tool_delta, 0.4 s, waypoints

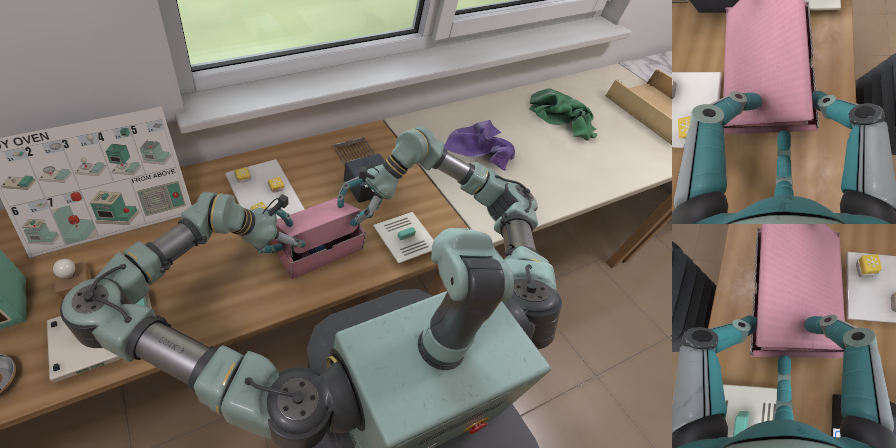R 96 860 749, -59 74 -31, -12 30 95, 59, tips 0 -40 146, 32 16 146, -31 18 146. L -66 861 660, 58 74 33, 73 -30 -62, 60, tips 0 41 147, 32 -19 146, -30 -17 146. Base. Camera 975, 5 77 64, 100 -6 0

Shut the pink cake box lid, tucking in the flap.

R497501502495497498503t500500500i500502500m498501500 L498499501505497502501t500499499i499500500m500500500 B500500500
